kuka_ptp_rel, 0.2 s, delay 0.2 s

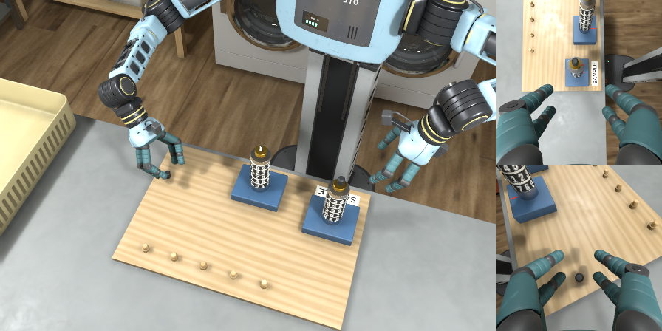R joints 29 53 -29 88 93 -73 27, 518 -247 65, 18 63 -75, 96 -27 0, 42, tips 19 -29 131, 19 29 131, -19 29 131, -19 -29 131. L joints 106 73 -89 110 -65 86 -133, 436 244 267, 5 -38 -92, -99 -13 -1, 72, tips 19 44 131, 19 -44 131, -19 -44 131, -19 44 131. Torso joints 731. Camera 1116 266 1111, -53 -26 -81, -44 90 0

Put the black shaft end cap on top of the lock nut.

R: PTP_REL {A1 0.03, A2 -0.03, A3 -0.01, A4 -0.06, A5 0.00, A6 -0.02, A7 -0.03}
R: GRIP(41.6)
L: PTP_REL {A1 -0.28, A2 1.48, A3 0.68, A4 -1.22, A5 0.23, A6 1.42, A7 -1.84}
L: GRIP(72.3)
